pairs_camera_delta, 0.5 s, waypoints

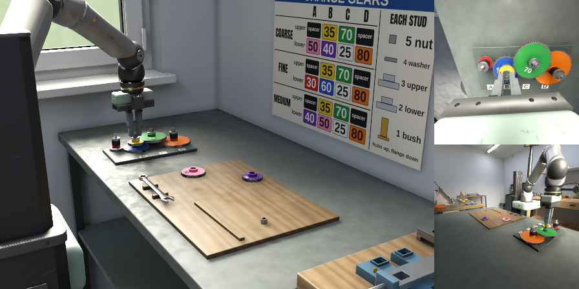R -238 -36 1503, 1 95 32, 85 -17 50, 12. Base. Camera 506, -1 -95 -32

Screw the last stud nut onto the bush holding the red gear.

position x=+1 y=-12 z=-6 rotation rx=+0.0 ry=-0.3 rz=-0.1 grip=+10 | base forward=+0 left=+0 turn_left=+0.0
